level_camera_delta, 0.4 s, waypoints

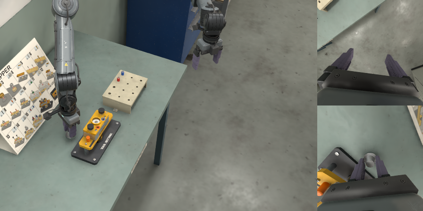R -256 1420 1201, 0 100 0, -63 0 77, 33. L 298 1168 1405, 0 100 0, 88 0 47, 94. Base. Camera 1461, 6 72 70, 100 -8 0

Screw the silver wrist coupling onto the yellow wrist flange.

R500495500500500500468 L500500500 B500500500
